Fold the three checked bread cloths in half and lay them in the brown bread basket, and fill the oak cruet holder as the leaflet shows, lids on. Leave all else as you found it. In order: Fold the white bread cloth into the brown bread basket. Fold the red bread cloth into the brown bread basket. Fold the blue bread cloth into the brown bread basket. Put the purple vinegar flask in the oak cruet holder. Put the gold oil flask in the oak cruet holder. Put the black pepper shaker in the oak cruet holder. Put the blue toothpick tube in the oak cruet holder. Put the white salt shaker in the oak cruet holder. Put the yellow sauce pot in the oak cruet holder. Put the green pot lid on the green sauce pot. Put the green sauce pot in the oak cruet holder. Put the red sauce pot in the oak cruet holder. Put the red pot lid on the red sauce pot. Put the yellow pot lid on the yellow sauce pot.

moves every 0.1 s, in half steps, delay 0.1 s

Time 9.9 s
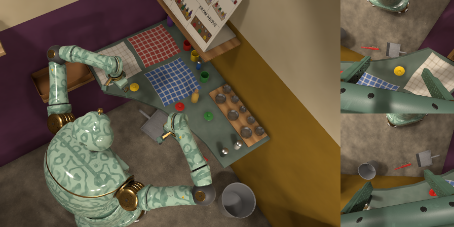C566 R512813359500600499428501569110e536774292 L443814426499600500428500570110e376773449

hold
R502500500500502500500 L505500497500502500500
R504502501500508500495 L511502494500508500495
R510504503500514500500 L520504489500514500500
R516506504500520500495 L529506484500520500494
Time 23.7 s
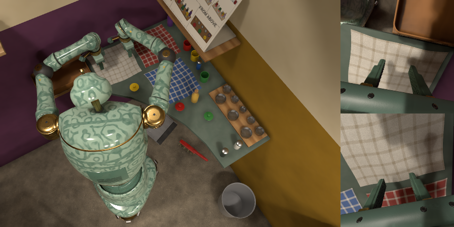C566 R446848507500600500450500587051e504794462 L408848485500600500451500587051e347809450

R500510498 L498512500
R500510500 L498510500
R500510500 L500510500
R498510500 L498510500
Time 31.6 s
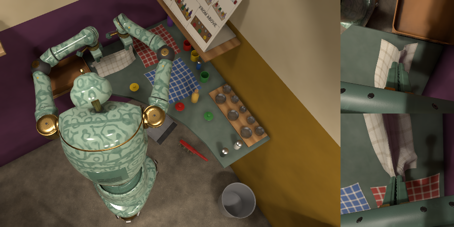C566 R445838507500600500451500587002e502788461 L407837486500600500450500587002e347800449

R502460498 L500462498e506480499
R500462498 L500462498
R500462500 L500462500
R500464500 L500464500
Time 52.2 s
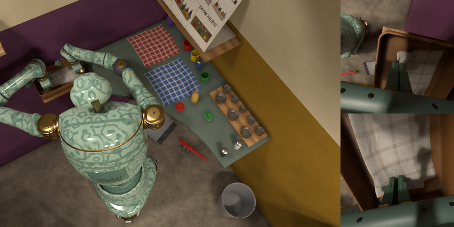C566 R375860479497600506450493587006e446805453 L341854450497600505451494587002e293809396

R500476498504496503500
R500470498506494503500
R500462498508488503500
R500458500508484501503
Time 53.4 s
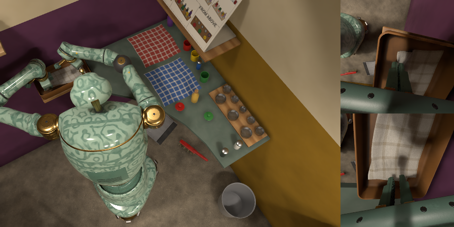C566 R373848481493598520418483555011e448796453 L340854450497600505451494587002e293809396

R493496505509468493500
R493498507509466495500
R493498507509466495500
R495498507509468493504
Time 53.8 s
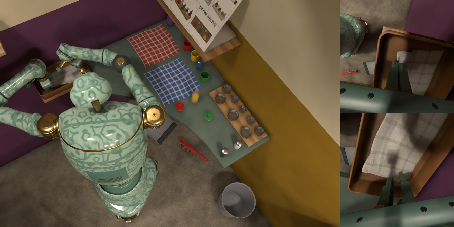C566 R372848483492596526407483532015e448795453 L340854450497600505451494587002e293809396

R493498505511468494500
R493496505511468496500
R495496505509468495500
R493496507509468493504
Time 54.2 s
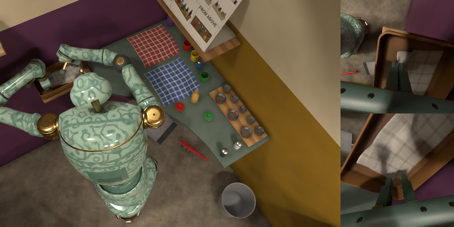C566 R370848484489595530401486507019e448794453 L340854450497600505451494587002e293809396

R493498507511468494500e502506502
R493498507511468494500
R495498505509468495500
R493498505509468495504
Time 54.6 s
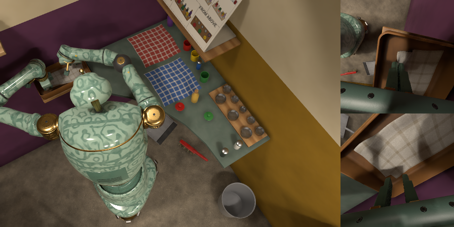C566 R369847486485593534402491483023e448795453 L340854450497600505451494587002e293809396

R491498507509466493500
R491502509509468493500
R488514514509474495500
R487524518507480497500
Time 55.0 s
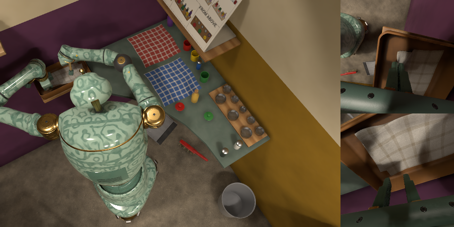C566 R367848487481591536409497459027e449795453 L340854450497600505451494587002e293809396

R487528518504488499500
R490524515
R493518509
R495512507
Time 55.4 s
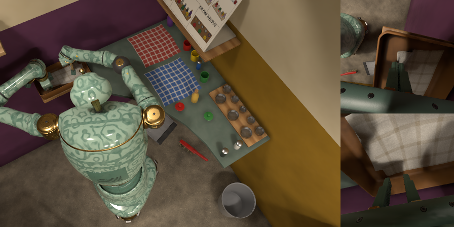C566 R364853491479590537413500450027e447799452 L341854451497600505451494587002e293809396

R497506504
R500502500
hold
hold
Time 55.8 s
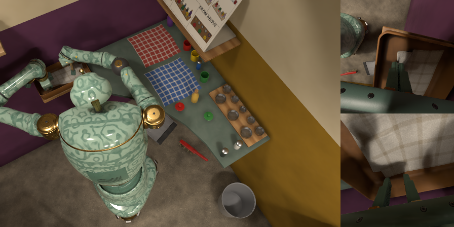C566 R364855492479590537413500450027e445801452 L341854451497600505451494587002e293809396

R500500500
R500506502
R500510502
R500510502
R500508502
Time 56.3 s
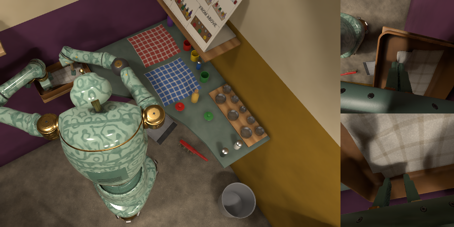C566 R363856493479590537413500450027e445802452 L341854450497600505451494587002e293809396

R500510502
R500508502
R500504500
hold
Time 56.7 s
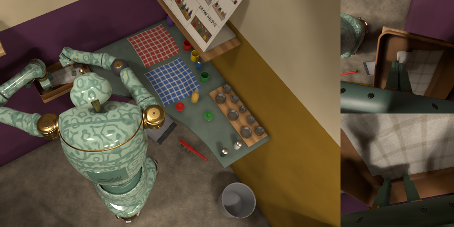C566 R363859493479590537413500450027e445803452 L341854451497600505451494587002e293809396

hold
hold
R500500500
R500502500
R500504498
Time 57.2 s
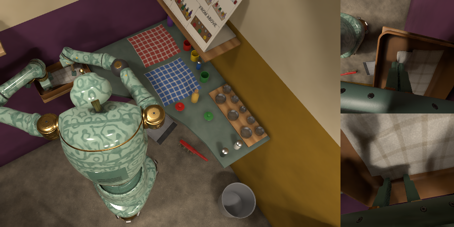C566 R363859493479590537413500450027e445803452 L341854450497600505451494587002e293809396

R502504498
hold
R500504498498500498500
hold
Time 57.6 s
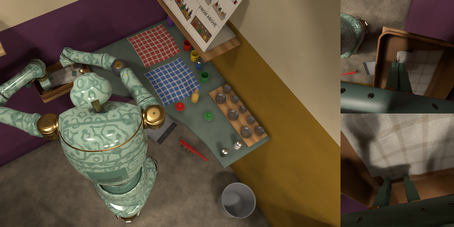C566 R363859493478590537413500450028e445803452 L341854450497600505451494587002e293809396

R500504500500500500496
R500504500500500500500
hold
hold
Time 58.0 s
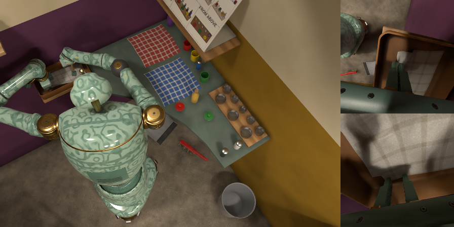C566 R363859493478590537413500450024e444803452 L341854450497600505451494587002e293809396

R502504500500500498496
hold
R502504500500500500495
hold
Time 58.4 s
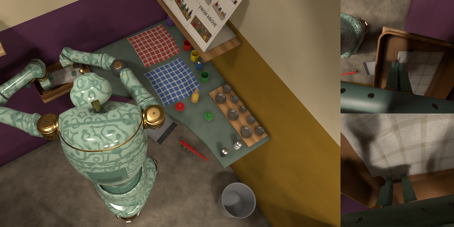C566 R363859493479590537413500450015e444803451 L340854450497600505451494587002e293809396

R502502500500500500496
hold
R502504500500502498496
hold
